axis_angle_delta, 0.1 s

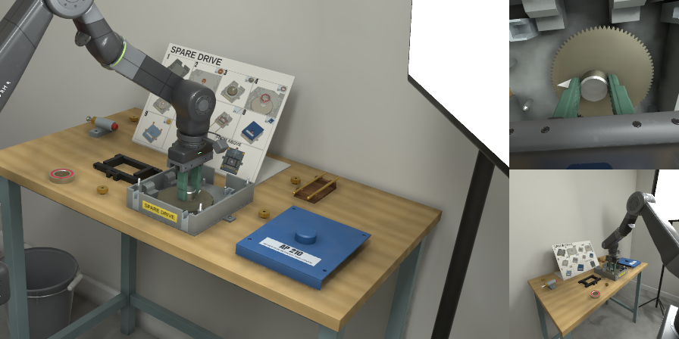R 592 -223 39, 0 1 -100, -100 2 0, 35. Base. Camera -500 -1038 716, 79 46 -41, 54 -84 9

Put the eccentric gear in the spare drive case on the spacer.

position: 0.0 0.1 -0.1; rotation: -0.12 0.96 0.25 0.1; gripper: 4.8
base: 0.0 0.0 0.0
